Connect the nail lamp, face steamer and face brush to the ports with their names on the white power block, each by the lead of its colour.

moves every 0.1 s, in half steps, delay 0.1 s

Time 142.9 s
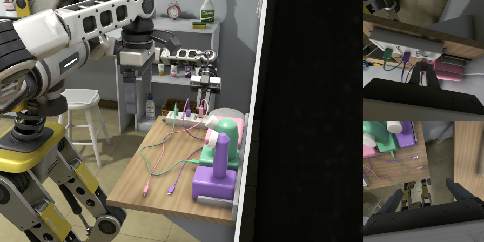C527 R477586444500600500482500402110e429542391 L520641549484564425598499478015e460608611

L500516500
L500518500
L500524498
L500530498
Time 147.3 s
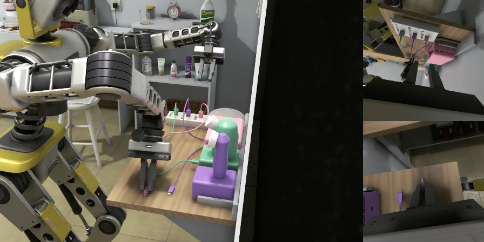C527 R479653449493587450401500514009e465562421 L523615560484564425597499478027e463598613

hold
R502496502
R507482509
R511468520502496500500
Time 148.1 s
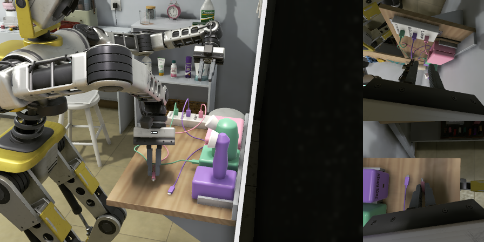C527 R485646460504590456401498486009e465559425 L523615560484564425597499478027e463598613

R530494552510440502500
R530494552508440499500
R530498550504442499500
R530500550503440496500
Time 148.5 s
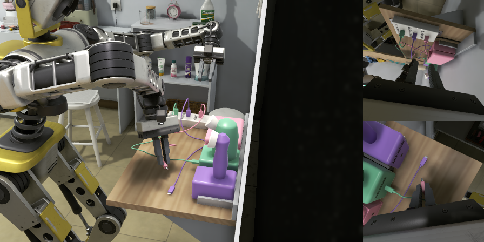C527 R492644471521592467417499445009e466558428 L523615560484564425597499478027e463598613

R532502550501440494500e503494519
R532502550499440494500
R533502548495442491500
R533506548495444491500
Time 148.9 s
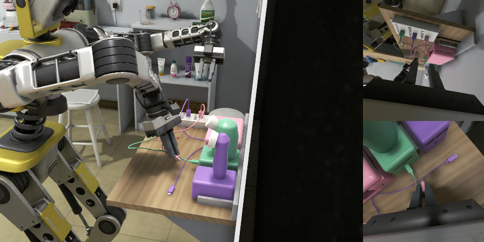C527 R499645482538590479449502414009e467558432 L523615560484564425597499478027e463598613

R537508549493450491500
R537508547493458491500
R533508536497474493500
R526508525
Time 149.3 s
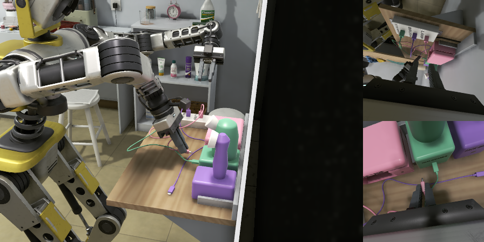C527 R507647491548587489478500402009e469560437 L523615560484564425597499478027e463598613

R516504511
R507502505
R502500500
hold
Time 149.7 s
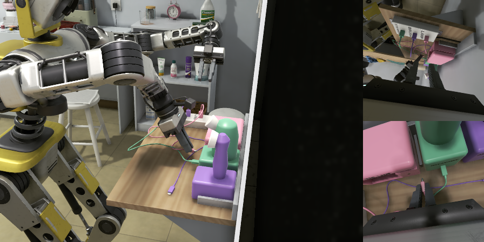C527 R509647493548587489478500402009e469561439 L523615560484564425597499478027e463598613

hold
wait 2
R506500511500500498500
R515500523502498498500
R518502529
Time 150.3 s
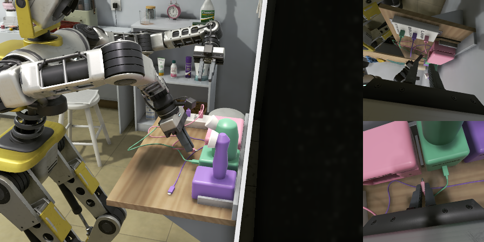C527 R511647495549586490479501402009e469562440 L523615560484564425597499478027e463598613

R518502527
R515500521
R510500512
R507500505
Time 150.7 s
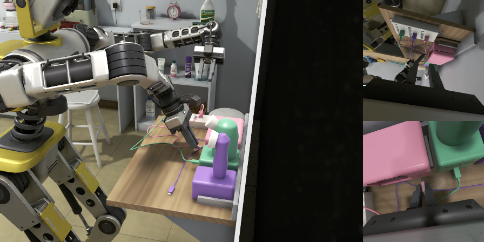C527 R514648499549587490479501402009e470564444 L523615560484564425597499478027e463598613

R506500501
R508500499
R511500498
R515500496
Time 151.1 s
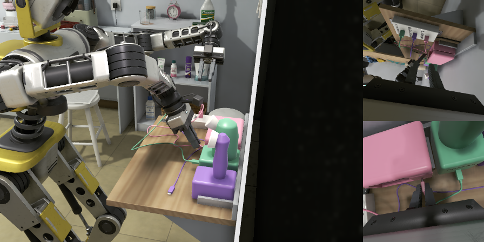C527 R516648499549587491479501402009e470564444 L523615560484564425597499478027e463598613

R519500495
R523500494
R530500493
R532500491
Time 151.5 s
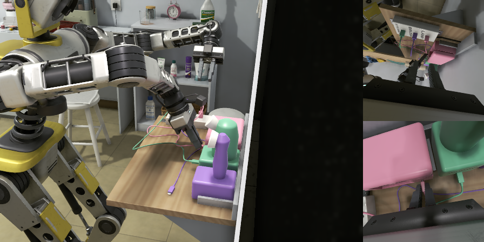C527 R518647499548587491479501402009e470565444 L522615560484564425597498478027e463598613

R530500493
R528500492
hold
hold
R517500497
